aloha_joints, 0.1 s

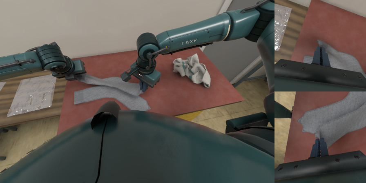R joints 96 35 -106 118 -92 76 -44, 375 -104 273, 1 1 -100, 80 60 1, 4. L joints 85 47 -98 112 52 -72 79, 516 189 279, 51 5 -86, 9 -100 0, 3. Torso joints 364. Base. Camera 98 -15 674, 55 -12 -83, -21 -98 0
[1.486, 0.819, -1.715, 1.963, 0.907, -1.264, 1.372, 0.03, 1.669, 0.608, -1.858, 2.051, -1.614, 1.323, -0.776, 0.04, 0.364, 0.000, 0.000, 0.000]

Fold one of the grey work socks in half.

[1.443, 0.879, -1.736, 2.073, 0.840, -1.286, 1.444, 0.00, 1.628, 0.587, -1.888, 2.119, -1.688, 1.297, -0.675, 0.00, 0.364, 0.000, 0.000, 0.000]
